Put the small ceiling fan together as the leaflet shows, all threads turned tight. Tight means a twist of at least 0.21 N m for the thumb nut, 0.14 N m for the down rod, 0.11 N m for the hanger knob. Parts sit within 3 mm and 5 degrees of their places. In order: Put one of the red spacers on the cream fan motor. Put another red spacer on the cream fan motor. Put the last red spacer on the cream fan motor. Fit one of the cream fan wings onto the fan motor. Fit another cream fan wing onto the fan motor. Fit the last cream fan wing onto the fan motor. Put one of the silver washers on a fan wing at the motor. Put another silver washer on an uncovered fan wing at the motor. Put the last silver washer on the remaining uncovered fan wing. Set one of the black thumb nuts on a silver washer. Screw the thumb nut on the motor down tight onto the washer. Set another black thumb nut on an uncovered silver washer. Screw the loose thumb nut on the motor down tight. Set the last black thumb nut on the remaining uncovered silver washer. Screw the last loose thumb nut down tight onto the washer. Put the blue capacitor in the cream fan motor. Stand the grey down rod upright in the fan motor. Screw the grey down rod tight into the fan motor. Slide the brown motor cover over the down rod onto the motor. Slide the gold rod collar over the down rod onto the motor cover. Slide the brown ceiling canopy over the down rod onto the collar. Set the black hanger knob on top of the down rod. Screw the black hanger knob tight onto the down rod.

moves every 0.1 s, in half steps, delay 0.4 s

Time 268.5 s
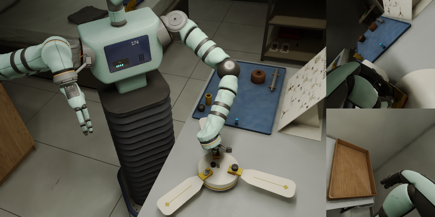C543 R428654407500600500538500408080t513490603i518589604m503590605e350632448 L530763463500600501455500411020t514477604i518444605m503446605e546688501

L499498504498546499500t500502500i500499500m499499501
L500498502498514499500t499502500i500499500m500498501
Lt500502500i500498500m500497500
Lt499505500i500495500m500494500
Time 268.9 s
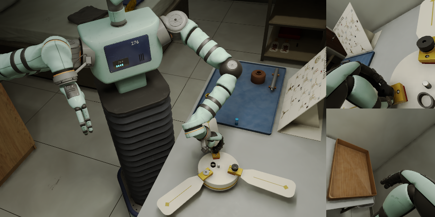C543 R428654407500600500538500408080t513490603i518589604m503590605e350632448 L530763463500600501405500468021t515478604i518443605m503445604e551691508

Lm500494500
hold
L499494502m501498500
L499480504t499501500
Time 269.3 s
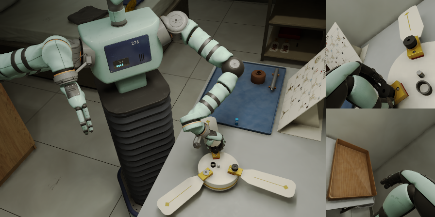C543 R428654407500600500538500408080t513490603i518589604m503590605e350632448 L530763463501600500402501480026t514480604i518441605m503443605e551692509

L501468506500498500500
L505474513500490502500
L509484522500480502500
L515492536500470500500
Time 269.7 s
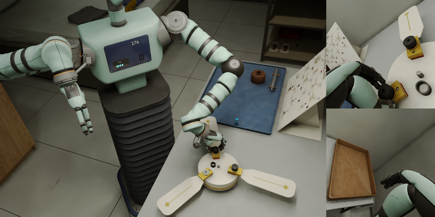C543 R428654407500600500538500408080t513490603i518589604m503590605e350632448 L530762463501600500402501480034t514484604i518437605m503437605e552690509

L519498547500460500500
L524498558500450500500
L528498567500444500500
L531498571500440500500
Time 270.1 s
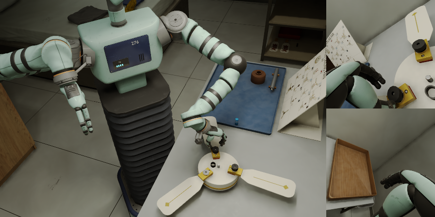C543 R428654407500600500538500408080t513490603i518589604m503590605e350632448 L531758466500600500405500470035t513485604i518437605m504437605e554686510

L529498569502440500500
L527498562502446500500
L522498550500454502500
L515502536500466502500
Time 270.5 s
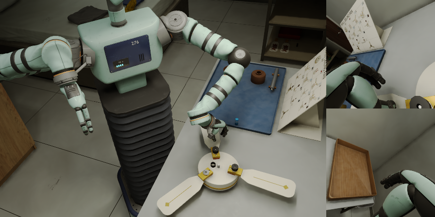C543 R428654407500600500538500408080t513490603i518589604m503590605e350632448 L537758479500600499423500436035t513485604i518437605m504437605e560681516

L508512525500476500500
L506532517500486500500
L505548511
L501544506
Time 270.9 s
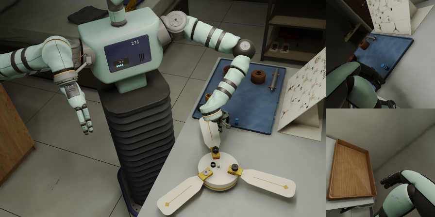C543 R428654407500600500538500408080t513490603i518589604m503590605e350632448 L542758491500600499453500412035t513485604i518437605m504437605e564679523

L499532502
L497516503
L492502502
L492496502
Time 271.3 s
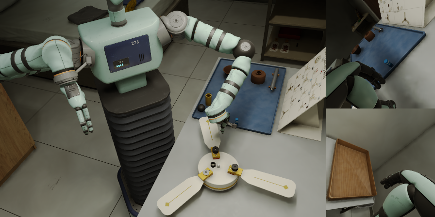C543 R428654407500600500538500408080t513490603i518589604m503590605e350632448 L543766494500600500461500408035t513485604i518437605m504437605e563685525

L492496502
L492498502
L493498504
hold
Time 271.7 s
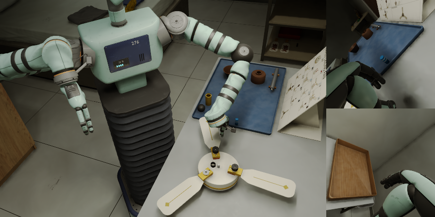C543 R428654407500600500538500408080t513490603i518589604m503590605e350632448 L543770494500600500461500408035t513485604i518437605m504437605e563686525

L499496502
hold
hold
L498498500
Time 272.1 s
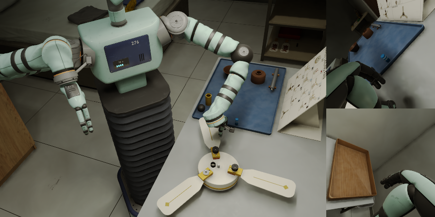C543 R428654407500600500538500408080t513490603i518589604m503590605e350632448 L541770494500600500461500408035t513485604i518437605m504437605e562687524

L496498501
hold
L496496501
hold
Lt499500501
L499498502
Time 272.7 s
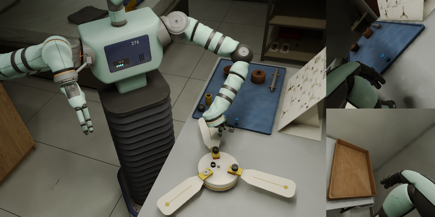C543 R428654407500600500538500408080t513490603i518589604m503590605e350632448 L541770494500600500461500408035t513485604i518437605m504437605e562687524

hold
L500498502
L511494502
L519488502
L515472501
L504454499
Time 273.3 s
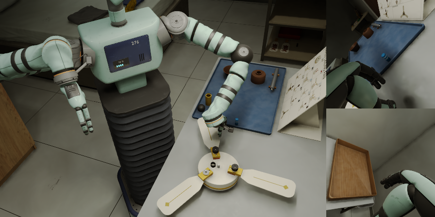C543 R428654407500600500538500408080t513490603i518589604m503590605e350632448 L540770494500600500461500408034t513484605i518437605m504437605e562687524

L496450491502496500500
L490456482502492500500
L489472478500482500500
L488486474500470500500
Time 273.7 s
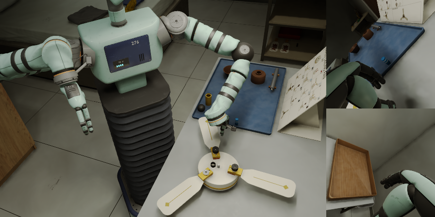C543 R428654407500600500538500408080t513490603i518589604m503590605e350632448 L543765494500600499461499408035t512484605i518437605m504437605e564682525

L484494465500460500500
L478496452500454500500
L471498439500446500500
L470498433498440500500
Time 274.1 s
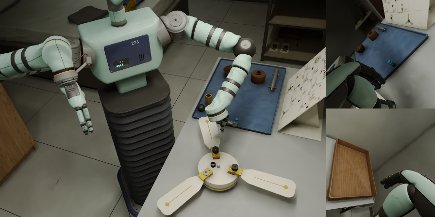C543 R428654407500600500538500408080t513490603i518589604m503590605e350632448 L541758490500600500470500404035t512485605i518437605m504437605e563678521

L471496437498442500500
L475496444498448500500
L479498454498456500500
L484500465498464500500
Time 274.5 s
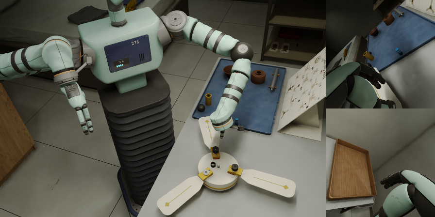C543 R428654407500600500538500408080t513490603i518589604m503590605e350632448 L536758478500600501508501400035t512485605i518437605m504437605e558680511

L488506476500476498500
L492512485500486498500
L497518495
L498518500
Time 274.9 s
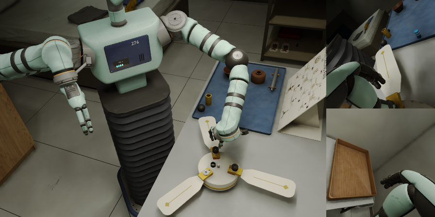C543 R428654407500600500538500408080t513490603i518589604m503590605e350632448 L531758466500600500544500410035t512485605i518437605m504437605e553682506

L500510502
hold
hold
hold
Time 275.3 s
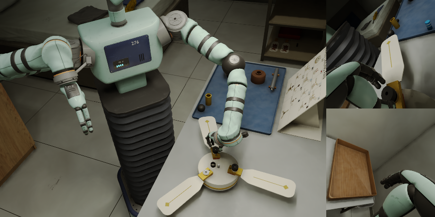C543 R428654407500600500538500408080t513490603i518589604m503590605e350632448 L530762463501600501553500415035t512485605i518437605m504437605e550685504

L499482504
L501468506498498500500
L507472513500490500500
L511484520500482500500
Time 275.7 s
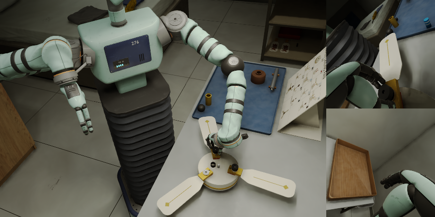C543 R428654407500600500538500408080t513490603i518589604m503590605e350632448 L530763463501600500552500415035t512485605i518437605m504437605e550685504

L518494531500470500500
L526498541500460502500
L533498552500452502500
L535496560500444500500
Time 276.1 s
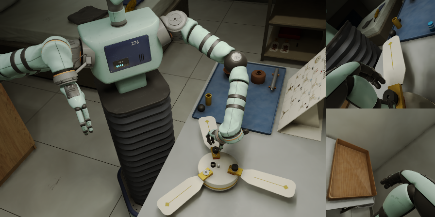C543 R428654407500600500538500408080t513490603i518589604m503590605e350632448 L531758465501600500558499419035t512485605i518437605m504437605e554682508

L537498563500440500500
L537498561499442502500
L531498554500448502500
L525498545500456500500e517478564
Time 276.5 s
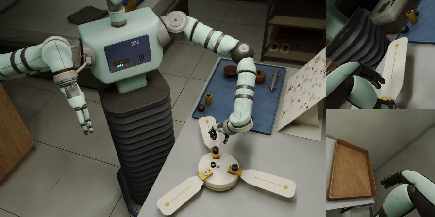C543 R428654407500600500538500408080t513490603i518589604m503590605e350632448 L538758475501600500584499445035t512485605i518437605m504437605e564680523

L518502531500466500500
L511508520500476500500
L508530515500486500500
L507546511
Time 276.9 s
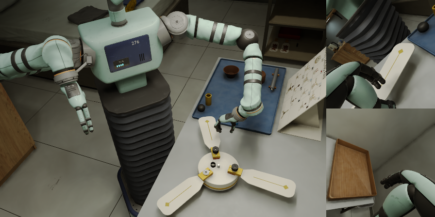C543 R428654407500600500538500408080t513490603i518589604m503590605e350632448 L545758487501600500598499482035t512485605i518437605m504437605e570676541

L502544508
L499534504
L494516501
L492502502
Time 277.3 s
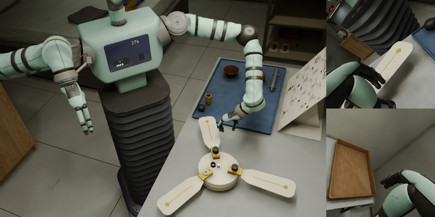C543 R428654407500600500538500408080t513490603i518589604m503590605e350632448 L547764490500600500600500494035t512485605i518437605m504437605e570678545

L490496502
L490496502
L490496500
L492498500
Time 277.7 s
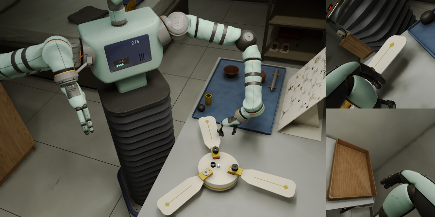C543 R428654407500600500538500408080t513490603i518589604m503590605e350632448 L547769491500600500600500494035t512485605i518437605m504437605e569682544

L494498501
hold
hold
hold
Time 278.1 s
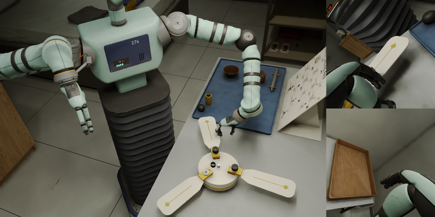C543 R428654407500600500538500408080t513490603i518589604m503590605e350632448 L545769491501600500600499494035t512485605i518437605m504437605e569682544

hold
hold
hold
L498496500
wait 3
L508494500
L518486500
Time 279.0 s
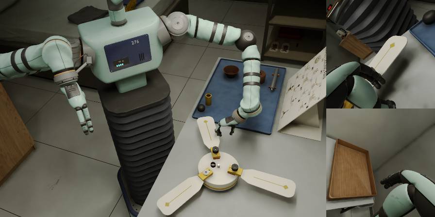C543 R428654407500600500538500408080t513490603i518589604m503590605e350632448 L545769491501600500600499494035t512485605i518437605m504437605e569682544

L513468501
L500452500
L492452492500496500500e506472501
L485460481500490500500e504476493
L481474474500480502500
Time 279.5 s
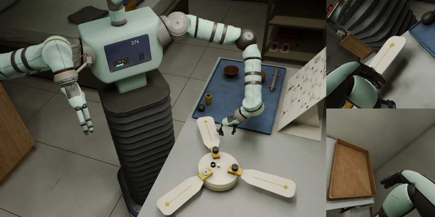C543 R428654407500600500538500408080t513490603i518589604m503590605e350632448 L547766490501600500600499494035t512485605i518437605m504437605e570680545

L476488467500470502500
L468494452500460500500
L461496439500454500500
L456498436498450500500
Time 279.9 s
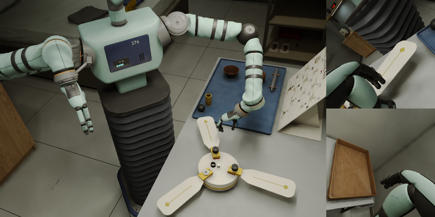C543 R428654407500600500538500408080t513490603i518589604m503590605e351632448 L545758487500600500600500502035t512485605i518437605m504437605e571675545

L456498436498450500500
L462496445498458500500e494494464
L469498456498466499500e494490466
L479506470498476499500
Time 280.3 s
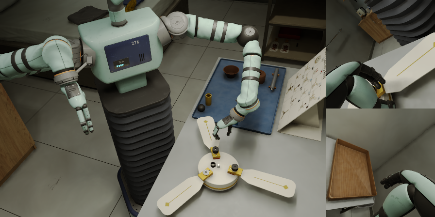C543 R428654407500600500538500408080t513490603i518589604m503590605e350632448 L537758474500600501594500535035t512485605i518437605m504437605e570676540

L486512483498486500500
L494518493500494500500
L498520500500498500500
hold
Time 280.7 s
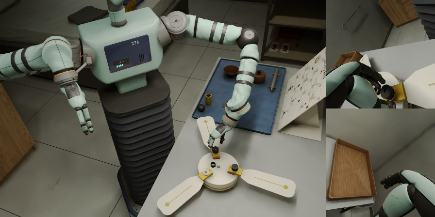C543 R428654407500600500538500408080t513490603i518589604m503590605e351632448 L530759464501600500581500559035t512485605i518437605m504437605e569675534

L499500502
hold
hold
L499482502
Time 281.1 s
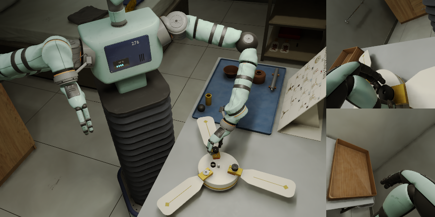C543 R428654407500600500538500408080t513490603i518589604m503590605e350632448 L530762463500600500579500561035t512485605i518437605m504437605e568678532

L493468506
L474472522
L456486541
L443494554
L434498561
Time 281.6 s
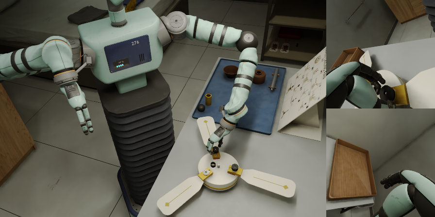C543 R428654407500600500538500408080t513490603i518589604m503590605e350632448 L529759463500600500579500561035t512485605i518437605m504437605e569675533

L434502561
L437510556
L458530539
L480548519
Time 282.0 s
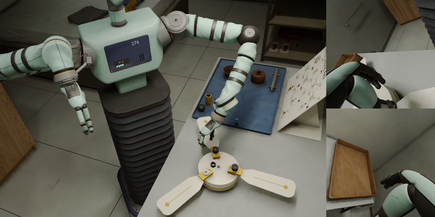C543 R428654407500600500538500408080t513490603i518589604m503590605e350632448 L518758474501600500579500561035t512485605i518437605m504437605e570670535

L493546506
L499536502
L503518503
L507502503
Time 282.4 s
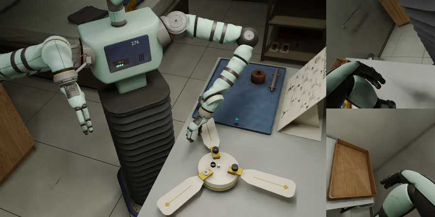C543 R428654407500600500538500408080t513490603i518589604m503590605e351632448 L508765482500600500579500561035t512485605i518437605m504437605e569677536

L509498502
L507498503
L505496503
hold
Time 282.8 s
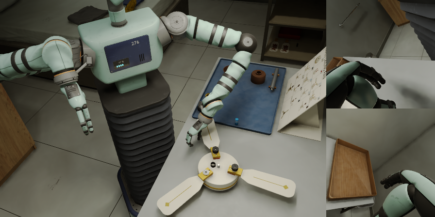C543 R428654407500600500538500408080t513490603i518589604m503590605e351632448 L509770482500600500579500561035t512485605i518437605m504437605e568680536

hold
hold
L499498502
L500498502
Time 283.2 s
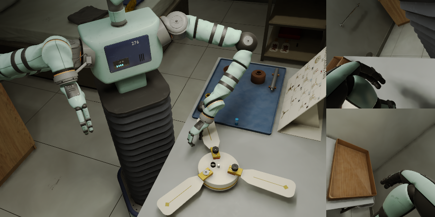C543 R428654407500600500538500408080t513490603i518589604m503590605e351632448 L511770482500600500579500561035t512485605i518437605m504437605e569679536

hold
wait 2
L500496502
L502496501
L500498502
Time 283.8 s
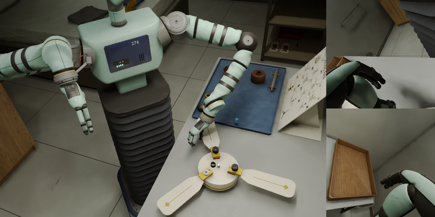C543 R428654407500600500538500408080t513490603i518589604m503590605e351632448 L511770482500600500579500561035t512485605i518437605m504437605e569679536

hold
hold
hold
hold
L497496503
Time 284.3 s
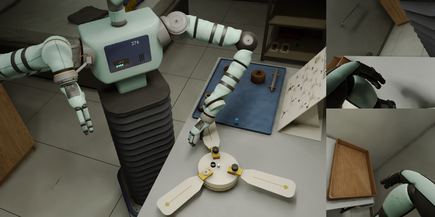C543 R428654407500600500538500408080t513490603i518589604m503590605e351632448 L511770482500600500579500561035t512484605i518437605m504437605e569679536

L488492501
L481486498
L485470499
L498452499
L517448486
L536456469
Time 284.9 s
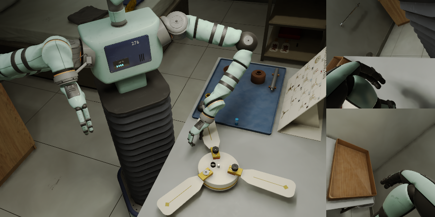C543 R428654407500600500538500408080t513490603i518589604m503590605e351632448 L510769482500600500579500561035t512484605i518437605m504437605e568680536

L551474455
L559490447
L559496445
L555498452
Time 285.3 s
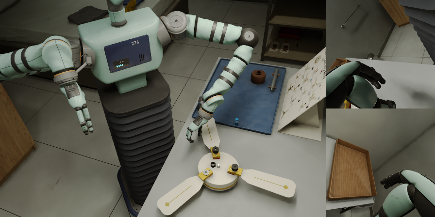C543 R428654407500600500538500408080t513490603i518589604m503590605e351632448 L511760479500600500579500561035t512484605i518437605m504437605e570670535

L543504463
L529512475
L515518486
L503520497
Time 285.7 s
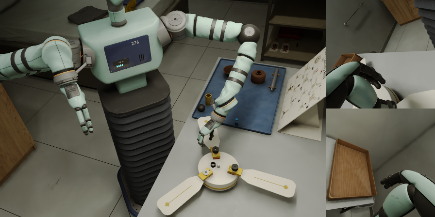C543 R428654407500600500538500408080t513490603i518589604m503590605e350632448 L524758468500600500579500561035t512484605i518437605m504437605e569671532

L500512502
hold
hold
L499498502500540498500
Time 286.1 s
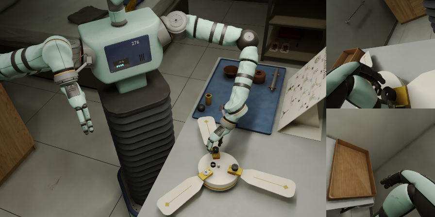C543 R428654407500600500538500408080t513490603i518589604m503590605e350632448 L530761462500600500579500561035t512484605i518437605m504437605e568676531

L499498502500580500500e480532468
L500496502500594502500
L498496500500594500500
L498498500501594498500
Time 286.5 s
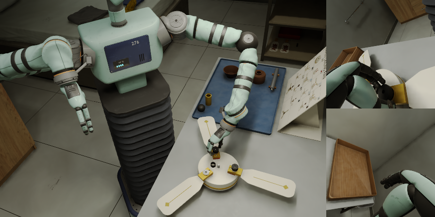C543 R428654407500600500538500408080t513490603i518589604m503590605e350632448 L530763463501600500582499557035t512484605i518437605m504437605e567679531

L498496500501596498500t500495500i500503500m500502501e456508426
L499496502500596498500t500493500i500505500m500504501
L499496502500594498500t500493499i500505500m500505500
L499496502501594498500t500495500i500506500m500506500
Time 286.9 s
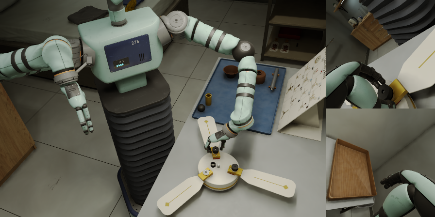C543 R428654407500600500538500408080t513490603i518589604m503590605e350632448 L530763463500600499600500491035t512484605i518437605m504437605e560684519

L499496502501588498500t500496499i500502500m500501500
L498496500501558498500t500490497i500504498m500501499e470494468
L499496502501530498500t500483495i499508497m500503498
L499496502500544498500t501483495i499510497
